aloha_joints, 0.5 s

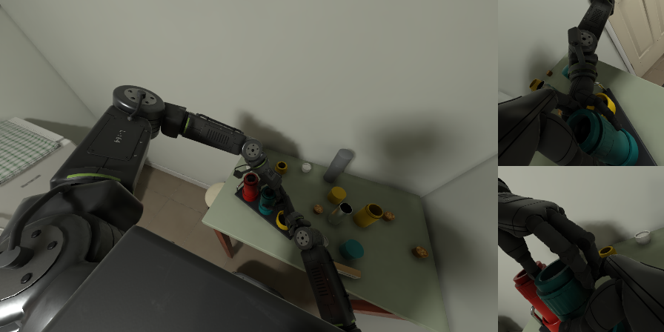R joints -4 8 -32 98 46 -22 34, 432 79 90, 6 94 -35, 100 -7 0, 51, tips 13 7 104, 20 69 105, 6 71 105, -9 36 47, -18 35 43. L joints 90 39 -120 102 118 -34 -59, 433 82 131, 0 1 -100, 14 99 1, 67, tips 13 1 105, 20 -79 105, 5 -79 106, -8 -33 55, -18 -33 49. Torso joints 875. Base. Head 23 52. Camera 123 31 678, 57 24 -78, 39 -92 0
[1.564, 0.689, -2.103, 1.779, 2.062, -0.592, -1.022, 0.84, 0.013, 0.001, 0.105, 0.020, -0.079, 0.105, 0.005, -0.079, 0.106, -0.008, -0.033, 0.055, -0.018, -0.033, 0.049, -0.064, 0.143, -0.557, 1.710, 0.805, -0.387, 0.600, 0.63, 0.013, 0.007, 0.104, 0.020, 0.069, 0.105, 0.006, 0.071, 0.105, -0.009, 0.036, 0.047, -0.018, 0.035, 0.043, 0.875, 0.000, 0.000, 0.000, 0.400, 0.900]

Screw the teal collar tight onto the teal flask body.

[1.766, 0.625, -2.400, 1.916, 1.801, -0.220, -0.415, 0.83, 0.013, 0.001, 0.105, 0.020, -0.079, 0.105, 0.005, -0.079, 0.106, -0.008, -0.033, 0.055, -0.018, -0.033, 0.050, -0.063, 0.145, -0.559, 1.707, 0.809, -0.383, 0.598, 0.45, 0.015, 0.038, 0.098, 0.018, 0.053, 0.102, 0.005, 0.056, 0.102, -0.009, 0.036, 0.047, -0.018, 0.035, 0.043, 0.875, 0.000, 0.000, 0.000, 0.400, 0.900]
